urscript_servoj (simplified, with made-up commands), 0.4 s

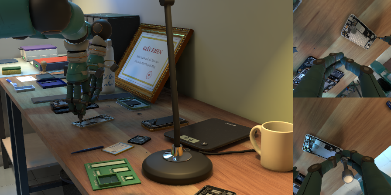R joints 113 56 -87 101 93 -77 -155, 510 -115 61, 0 0 -100, -72 -69 0, 3, tips 0 -10 145, 12 8 146, -12 12 145. L joints 108 27 -70 47 -81 95 -95, 581 20 57, -28 -12 -95, -70 -65 29, 0, tips 0 4 144, 12 -4 146, -12 -5 146. Torso joints 382. Base. Camera 172 -1256 391, 43 87 -25, 90 -45 -2
right: servoj([1.9666, 0.9821, -1.5205, 1.7647, 1.6288, -1.3430, -2.7042])
right: rq_move(249)
right: set_thumb([0.000, -0.010, 0.145])
right: set_index([0.012, 0.008, 0.146])
right: set_middle([-0.012, 0.012, 0.145])
left: servoj([1.8811, 0.4678, -1.2218, 0.8146, -1.4070, 1.6561, -1.6544])
left: rq_move(255)
left: set_thumb([0.000, 0.004, 0.144])
left: set_index([0.012, -0.004, 0.146])
left: set_middle([-0.012, -0.005, 0.146])
set_torso([0.382])
set_base([0.000, 0.000, 0.0000])

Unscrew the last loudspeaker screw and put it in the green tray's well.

right: servoj([1.9714, 0.9849, -1.5165, 1.7663, 1.6349, -1.3502, -2.7031])
right: rq_move(255)
right: set_thumb([0.000, 0.003, 0.139])
right: set_index([0.012, 0.003, 0.144])
right: set_middle([-0.012, -0.004, 0.138])
left: set_thumb([0.000, 0.003, 0.144])
left: set_index([0.012, -0.003, 0.146])
left: set_middle([-0.012, -0.004, 0.145])
